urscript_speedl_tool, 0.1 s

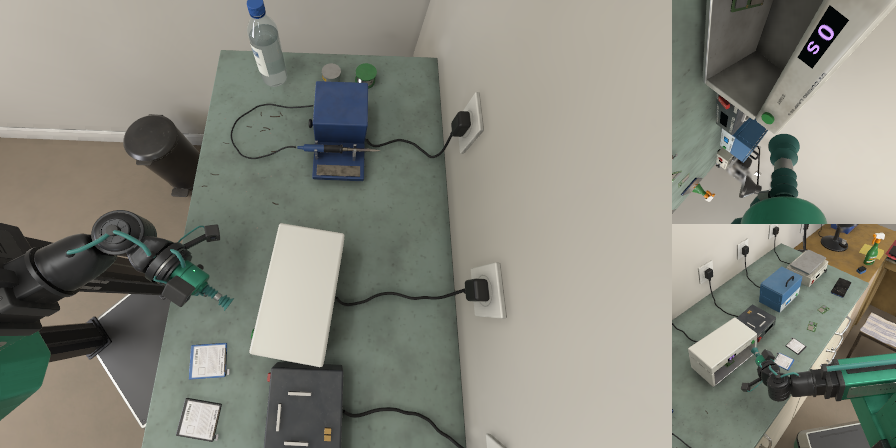R -173 470 -3, 80 26 -55, 56 -65 52, 40. Camera 600, 0 96 28, 100 0 0

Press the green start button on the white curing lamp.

speedl(in_tool([-0.025, -0.092, 0.028, -0.42, -0.54, 0.25]), a=5)
rq_move(0)
